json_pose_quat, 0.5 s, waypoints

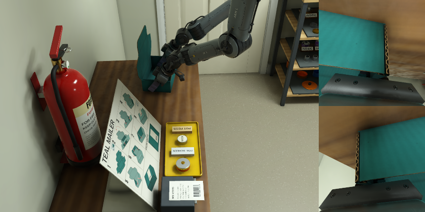R 428 -172 25, 60 -1 -80, 1 100 0, 13. L 431 38 24, 59 0 -81, 1 100 0, 13. Base. Camera 99 1301 1025, 18 -74 -65, -98 -18 -7
{"right": {"position": [0.428, -0.172, 0.025], "rotation": [0.318, 0.005, 0.948, -0.001], "gripper": 0.013}, "left": {"position": [0.431, 0.038, 0.024], "rotation": [0.308, 0.003, 0.951, 0.000], "gripper": 0.013}, "base": [0.000, 0.000, 0.000]}

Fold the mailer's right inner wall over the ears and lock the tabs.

{"right": {"position": [0.426, -0.172, 0.006], "rotation": [0.323, 0.006, 0.947, -0.001], "gripper": 0.028}, "left": {"position": [0.431, 0.039, 0.026], "rotation": [0.323, 0.008, 0.946, -0.001], "gripper": 0.028}}
